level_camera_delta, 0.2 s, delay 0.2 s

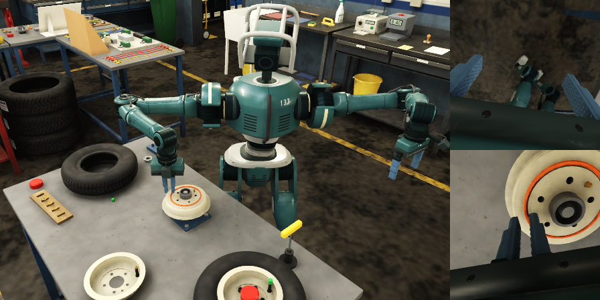R -193 803 1027, -1 100 -2, 100 1 2, 14. L 599 677 979, 0 100 0, -84 0 -54, 110. Base. Camera 922, 0 53 85, 100 -1 0

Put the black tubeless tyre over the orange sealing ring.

R424479530500551499545 L500500500 B500500500
